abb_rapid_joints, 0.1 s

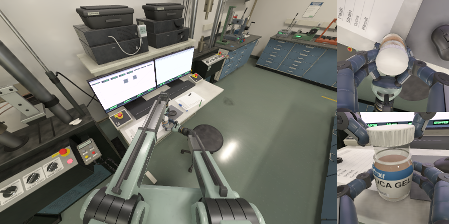R joints -3 58 177 101 -58 -33, 675 65 40, 49 86 -15, 87 -50 0, 57, tips 0 -37 145, 12 38 147, -12 38 147. L joints -9 86 218 0 -86 165, 679 69 109, 0 0 -100, 91 -41 0, 47, tips 0 32 145, 12 -31 146, -12 -32 147. Torso joints 615. Camera 41 4 857, 69 4 -72, 6 -100 0
T_ROB_R: MoveAbsJ [-2.9,57.8,176.8,100.8,-57.8,-32.9], vmax, fine, tool0;
T_ROB_R: g_MoveTo 57.3;
T_ROB_R: Set_thumb [0.0,-36.7,144.8];
T_ROB_R: Set_index [11.5,37.7,146.6];
T_ROB_R: Set_middle [-11.5,37.6,146.7];
T_ROB_L: MoveAbsJ [-9.1,86.3,217.9,0.1,-86.2,164.7], vmax, fine, tool0;
T_ROB_L: g_MoveTo 46.7;
T_ROB_L: Set_thumb [0.0,32.1,145.2];
T_ROB_L: Set_index [11.5,-31.0,146.4];
T_ROB_L: Set_middle [-11.5,-32.3,146.6];
Set_torso [615.2];

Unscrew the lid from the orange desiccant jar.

T_ROB_R: g_MoveTo 42.3;
T_ROB_R: Set_thumb [0.0,-11.6,138.1];
T_ROB_R: Set_index [11.5,15.8,141.8];
T_ROB_R: Set_middle [-11.5,15.7,141.8];
T_ROB_L: MoveAbsJ [-9.1,86.5,218.1,0.1,-86.5,164.6], vmax, fine, tool0;
T_ROB_L: g_MoveTo 31.6;
T_ROB_L: Set_thumb [0.0,6.7,136.5];
T_ROB_L: Set_index [11.5,-11.9,141.4];
T_ROB_L: Set_middle [-11.5,-10.5,140.6];
